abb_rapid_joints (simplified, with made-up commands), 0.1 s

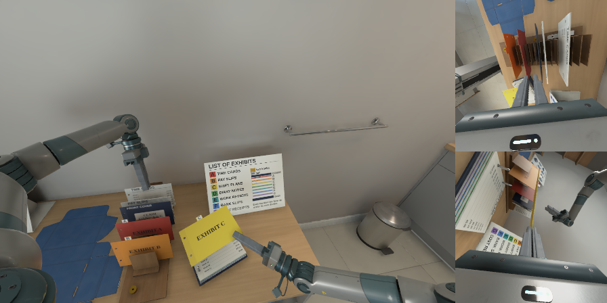R joints 55 24 -114 90 -118 -34 -111, 494 133 185, 19 98 1, -20 3 98, 1. L joints 59 70 -60 85 98 -99 -47, 502 532 297, -24 -26 -94, 82 46 -34, 13. Torso joints 912. Base. Camera 138 34 853, 75 29 -59, 36 -93 0
T_ROB_R: MoveAbsJ [54.7,24.4,-113.7,90.2,-118.0,-34.4,-111.2], v10, fine, tool0;
T_ROB_R: g_MoveTo 1.0;
T_ROB_L: MoveAbsJ [58.7,70.4,-60.3,84.7,97.8,-99.5,-46.6], v10, fine, tool0;
T_ROB_L: g_MoveTo 13.0;
Set_torso [912.1];
Set_base [0.0,0.0,0.0];

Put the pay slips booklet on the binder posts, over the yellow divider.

T_ROB_R: MoveAbsJ [54.2,23.1,-117.6,84.1,-119.2,-36.4,-103.3], v300, fine, tool0;
T_ROB_R: g_MoveTo 0.3;
T_ROB_L: MoveAbsJ [57.0,70.9,-62.9,84.9,88.8,-93.4,-47.8], v300, fine, tool0;
Set_base [0.1,0.0,0.0];
